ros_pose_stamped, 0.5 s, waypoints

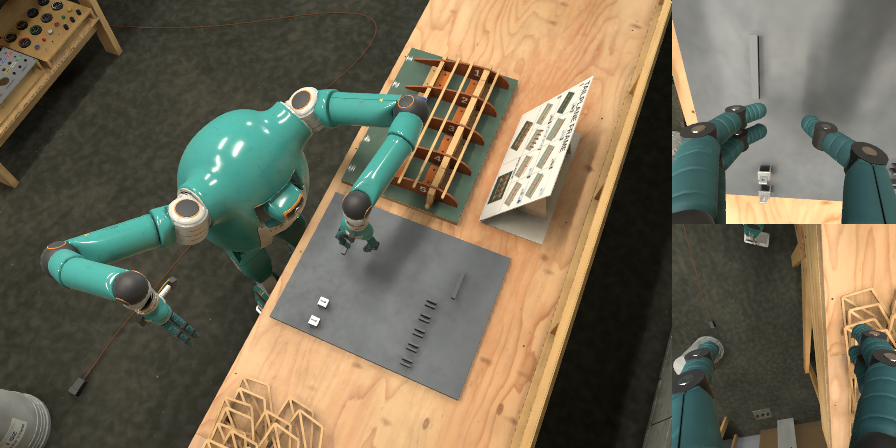R 225 -455 236, 4 2 -100, 98 18 5, 126, tips 0 -75 146, 12 74 147, -12 74 147. L 388 50 107, -3 0 -100, 95 31 -2, 34, tips 0 26 145, 12 -25 147, -12 -25 146. Base. Camera 911 -470 1681, -35 30 -89, 73 68 -6
right_pose: {position: {x: 0.2254, y: -0.4549, z: 0.2364}, orientation: {x: 0.640, y: 0.768, z: 0.023, w: 0.008}}
right_gripper: {position: 0.1261}
right_thumb: {thumb_x: 0.0000, thumb_y: -0.0749, thumb_z: 0.1456}
right_index: {index_x: 0.0115, index_y: 0.0736, index_z: 0.1467}
right_middle: {middle_x: -0.0115, middle_y: 0.0737, middle_z: 0.1467}
left_pose: {position: {x: 0.3876, y: 0.0504, z: 0.1067}, orientation: {x: -0.588, y: -0.809, z: 0.007, w: 0.011}}
left_gripper: {position: 0.0337}
left_thumb: {thumb_x: 0.0000, thumb_y: 0.0259, thumb_z: 0.1454}
left_index: {index_x: 0.0115, index_y: -0.0250, index_z: 0.1466}
left_middle: {middle_x: -0.0115, middle_y: -0.0247, middle_z: 0.1464}
base: {forward: 0.0000, left: 0.0000, turn_left: 0.000}

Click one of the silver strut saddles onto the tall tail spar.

right_pose: {position: {x: 0.2254, y: -0.4550, z: 0.2363}, orientation: {x: 0.640, y: 0.768, z: 0.024, w: 0.008}}
left_pose: {position: {x: 0.4072, y: -0.1111, z: 0.0734}, orientation: {x: -0.588, y: -0.809, z: -0.001, w: 0.004}}
left_gripper: {position: 0.0338}
left_thumb: {thumb_x: 0.0000, thumb_y: 0.0251, thumb_z: 0.1450}
left_index: {index_x: 0.0115, index_y: -0.0245, index_z: 0.1465}
left_middle: {middle_x: -0.0115, middle_y: -0.0248, middle_z: 0.1464}
base: {forward: 0.0000, left: -0.0002, turn_left: 0.000}
